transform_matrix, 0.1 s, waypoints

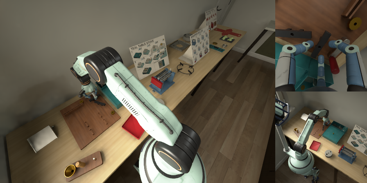R 613 78 50, -1 1 -100, 100 3 -1, 44, tips 0 -30 147, 26 15 146, -26 15 146. Base. Camera 25 158 700, 46 -43 -78, -69 -73 0
matrix: -0.025 1.000 -0.008 0.613 1.000 0.026 0.006 0.078 0.006 -0.008 -1.000 0.050; gripper: 0.044; thumb: 0.000 -0.030 0.147; index: 0.026 0.015 0.146; middle: -0.026 0.015 0.146
base: 0.000 0.000 0.000

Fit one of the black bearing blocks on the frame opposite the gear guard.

matrix: -0.029 1.000 -0.002 0.614 1.000 0.029 -0.001 0.078 -0.001 -0.003 -1.000 0.040; thumb: 0.000 -0.030 0.146
